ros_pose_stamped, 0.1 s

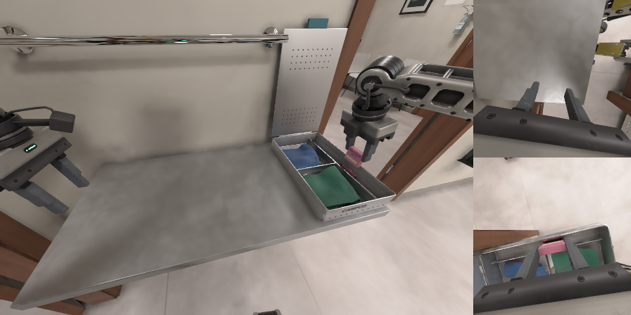R 455 -395 97, 3 -30 -95, -99 -11 0, 49. L 352 296 122, 0 -11 -99, -100 1 0, 51. Base. Head -6 39. Camera 125 -9 371, 77 -8 -63, -10 -99 0
right_pose: {position: {x: 0.4553, y: -0.3946, z: 0.0971}, orientation: {x: 0.738, y: -0.658, z: 0.112, w: 0.101}}
right_gripper: {position: 0.0493}
left_pose: {position: {x: 0.3517, y: 0.2963, z: 0.1221}, orientation: {x: 0.702, y: -0.709, z: 0.041, w: 0.041}}
left_gripper: {position: 0.0507}
base: {forward: 0.0000, left: 0.0000, turn_left: 0.000}
head: {pan: -0.100, tilt: 0.681}

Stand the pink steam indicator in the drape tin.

right_pose: {position: {x: 0.4561, y: -0.3947, z: 0.0779}, orientation: {x: 0.738, y: -0.658, z: 0.112, w: 0.101}}
right_gripper: {position: 0.0469}
left_pose: {position: {x: 0.3517, y: 0.2964, z: 0.1220}, orientation: {x: 0.702, y: -0.709, z: 0.041, w: 0.041}}
base: {forward: 0.0000, left: 0.0001, turn_left: 0.000}
head: {pan: -0.101, tilt: 0.681}
